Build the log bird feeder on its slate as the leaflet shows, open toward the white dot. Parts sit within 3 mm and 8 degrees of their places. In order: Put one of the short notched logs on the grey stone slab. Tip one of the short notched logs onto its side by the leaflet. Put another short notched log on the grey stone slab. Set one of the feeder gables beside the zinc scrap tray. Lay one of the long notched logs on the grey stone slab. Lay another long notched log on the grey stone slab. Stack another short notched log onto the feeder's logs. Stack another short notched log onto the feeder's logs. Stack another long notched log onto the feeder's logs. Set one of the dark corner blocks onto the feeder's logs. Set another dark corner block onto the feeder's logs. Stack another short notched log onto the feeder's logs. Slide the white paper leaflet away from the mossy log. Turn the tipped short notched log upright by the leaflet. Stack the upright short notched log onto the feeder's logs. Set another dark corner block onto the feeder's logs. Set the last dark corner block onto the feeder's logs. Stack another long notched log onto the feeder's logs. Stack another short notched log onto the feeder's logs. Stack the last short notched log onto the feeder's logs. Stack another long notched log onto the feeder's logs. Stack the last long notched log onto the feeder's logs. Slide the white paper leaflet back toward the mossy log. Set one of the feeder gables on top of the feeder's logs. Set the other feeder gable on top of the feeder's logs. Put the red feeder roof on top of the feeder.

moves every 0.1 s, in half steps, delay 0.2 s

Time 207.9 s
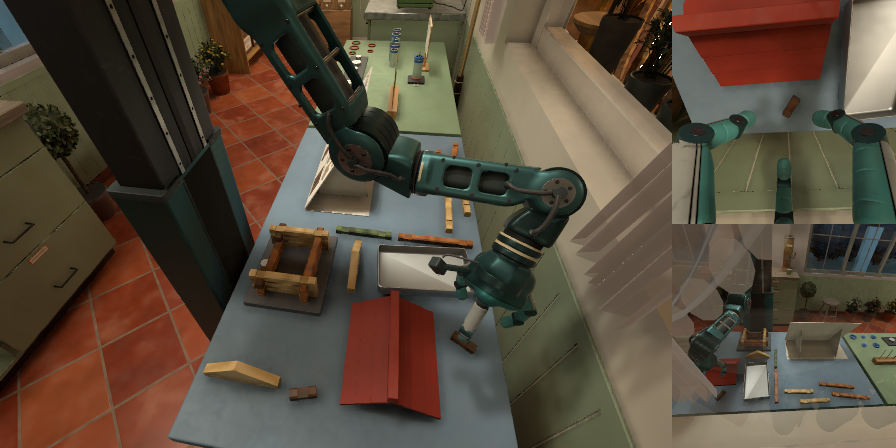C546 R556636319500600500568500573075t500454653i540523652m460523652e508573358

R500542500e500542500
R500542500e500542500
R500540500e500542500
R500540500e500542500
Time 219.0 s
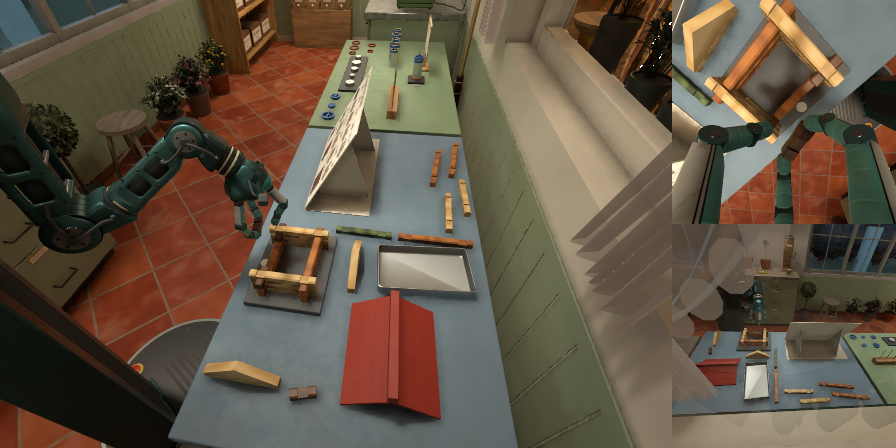C546 R454634381514599495401514494046t500477649i531518652m470518652e375606356

B499499488
B499499485
B498499484
B498499483
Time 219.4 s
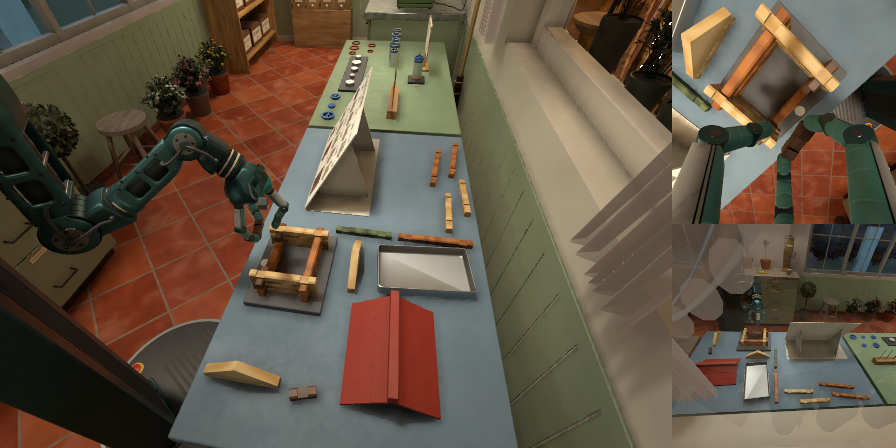C546 R455634378514599495401514498046t500477649i531518652m470518652e375606355

B498499482
B498499482
B498499483
B498499484
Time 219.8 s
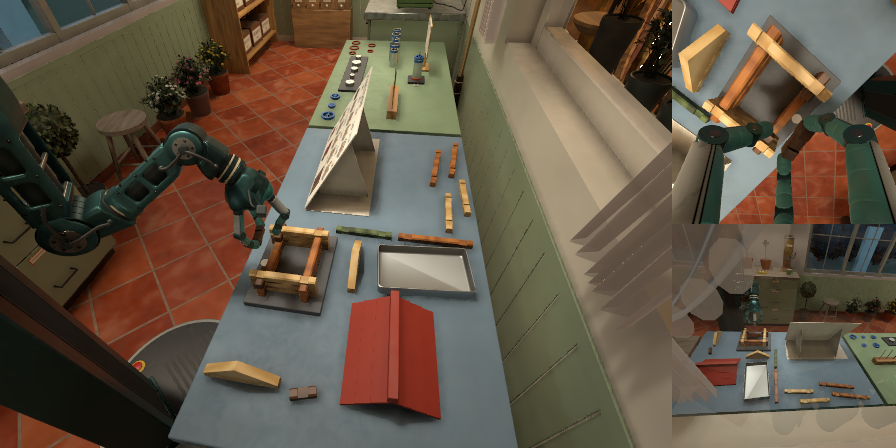C546 R456634373514599494401514503046t500477649i531518652m470518652e375606354

B498499485
B498499486
B499499488
B499499491
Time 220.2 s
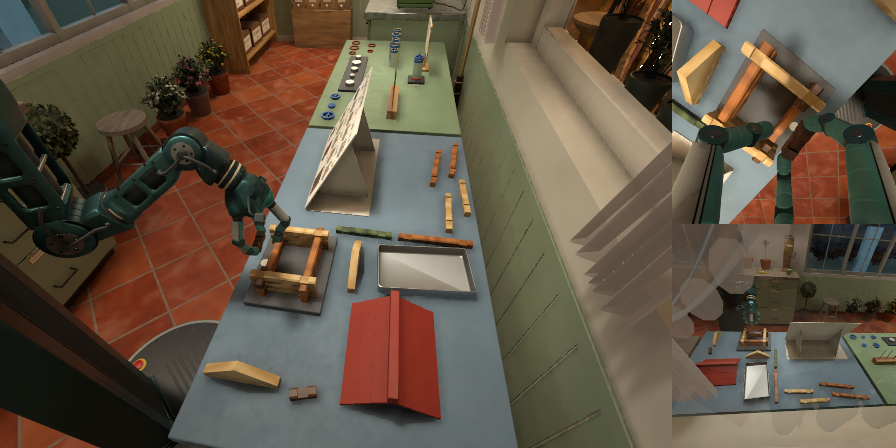C546 R457634368513599493401514507046t500477649i531518652m470518652e375606353

B499499494
hold
B500499498
B500499497
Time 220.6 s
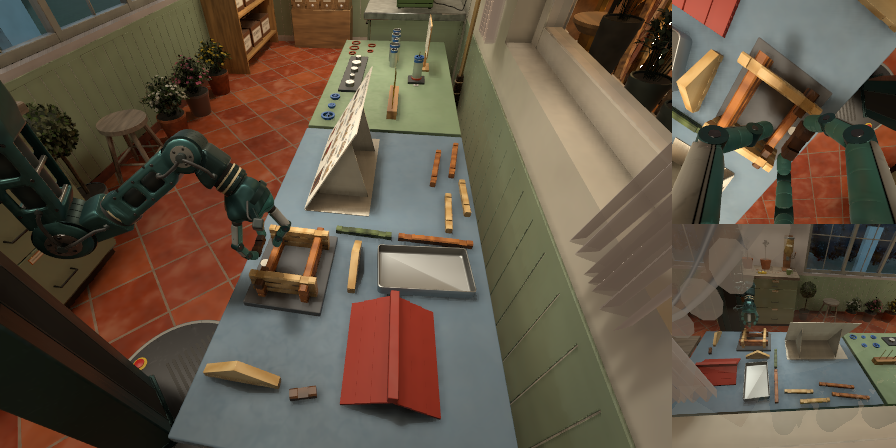C546 R457634366513599493401514509046t500477649i531518652m470518652e375606353

B499499494
B499499489
B499499485
B498499484
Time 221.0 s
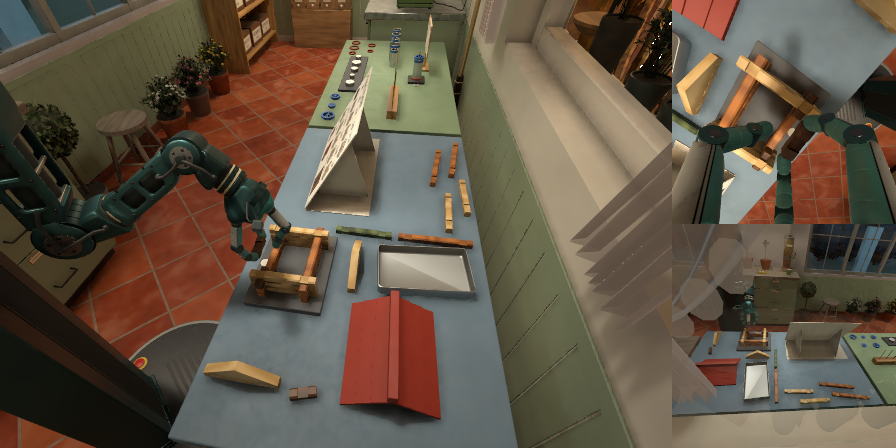C546 R457634364513599493402514511046t500477649i531518652m470518652e375606352

B498499485
B498499485
B499499488
B499499492
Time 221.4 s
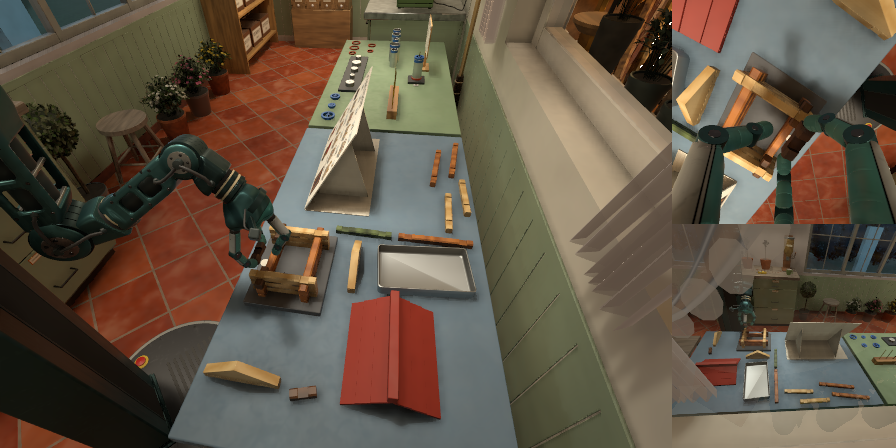C546 R458634360513599492402514515046t500477649i531518652m470518652e375606351

hold
hold
hold
R500502500 B500500500
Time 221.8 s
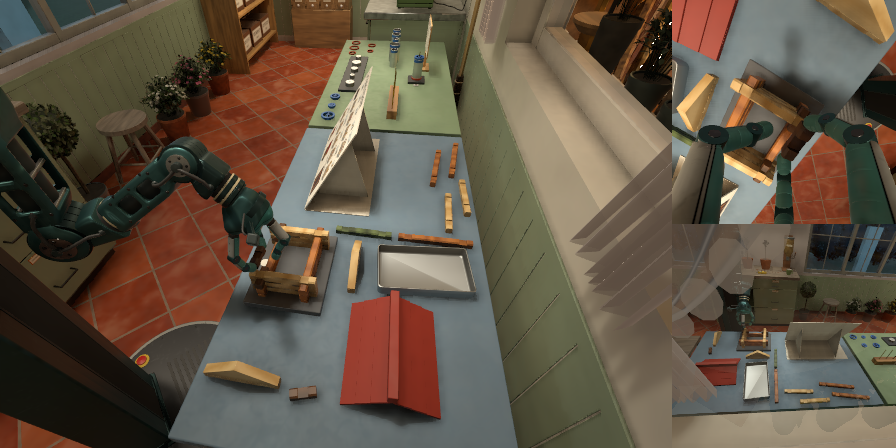C546 R458634358513599492402514517046t500477649i531518652m470518652e374606351

R499516498
R499532496
R498536494500502500500
R499530496
R499518498
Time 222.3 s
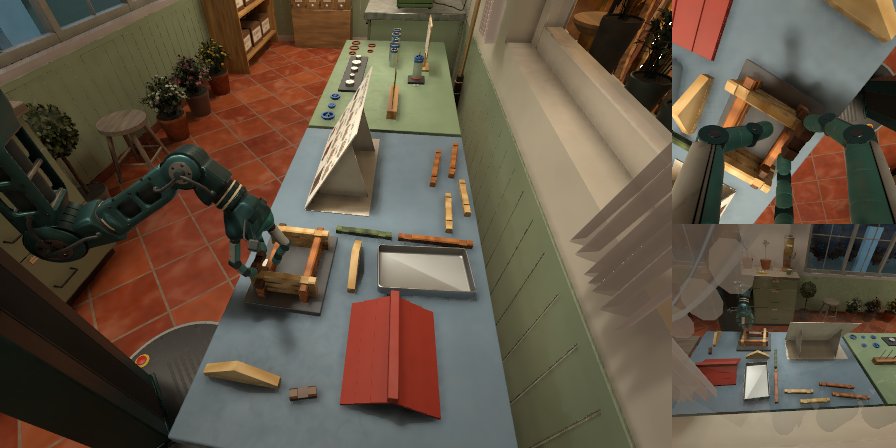C546 R458640357512599492402514517046t500477649i531518652m470518652e372606351

hold
hold
hold
hold
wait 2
